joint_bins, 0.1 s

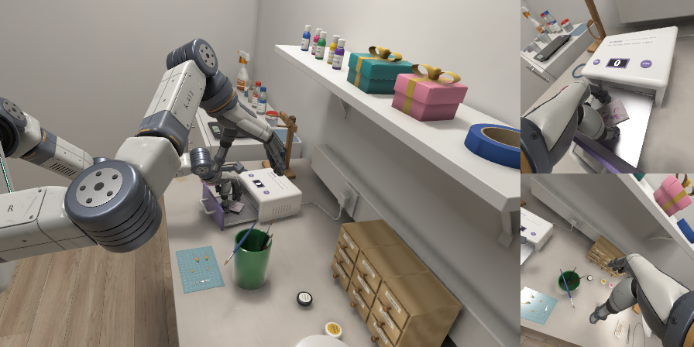R joints 105 18 -72 81 67 -96 58, 526 -26 359, 0 0 -100, 100 0 0, 96, tips 15 -12 123, 21 106 124, 4 106 125, -13 107 122, -28 104 102. L joints 36 21 -14 71 -1 -75 67, 590 316 33, 20 -12 -97, -56 -83 -1, 59, tips 15 -11 125, 24 -83 126, 6 -87 125, -10 -40 63, -22 -40 57. Torso joints 522. Camera 352 -606 689, 29 82 -49, 96 -28 10

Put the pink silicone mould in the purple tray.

128 128 128 128 128 128 128 255 128 128 128 128 128 128 128 128 128 128 128 128 128 128 128 131 129 129 134 130 120 125 152 128 128 128 128 128 128 128 130 128 128 128 128 128 128 129 128
